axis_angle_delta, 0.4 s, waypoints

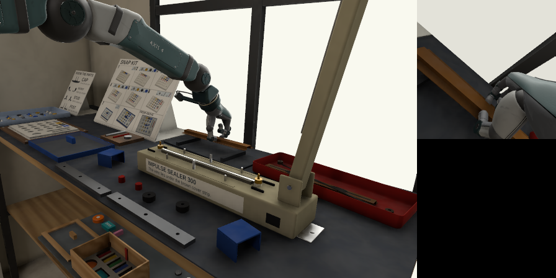R 26 -788 33, 0 0 -100, -6 -100 0, 7, tips 18 31 106, 18 62 108, 6 43 64. Base. Camera -548 -80 310, 63 -72 -28, -75 -66 3

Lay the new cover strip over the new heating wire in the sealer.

position: 0.0 0.1 1.2; rotation: 0.32 -0.78 0.54 0.2; gripper: 0.0; thumb: 0.0 0.4 -0.2; index: 0.1 -0.6 -0.3; middle: 0.0 0.0 -0.1
base: 0.0 0.0 0.0
